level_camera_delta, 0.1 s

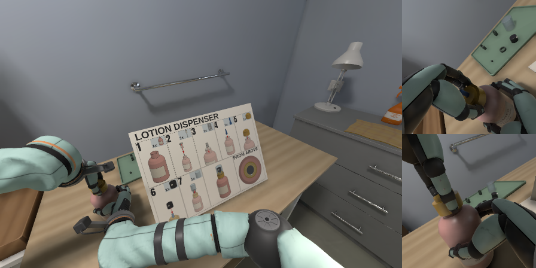R -302 400 265, -88 36 30, 32 -1 95, 60, tips 13 4 104, 17 76 105, 3 76 105. L -304 339 267, 0 100 0, 52 0 -86, 32, tips 13 -17 104, 18 -62 105, 3 -62 105. Base. Camera 463, -2 54 84, 100 3 0

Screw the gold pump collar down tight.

R500500500500500500485t504546487i500467494m502483497 L500500500500506500484t504462484i499527491m500514495 B500500500
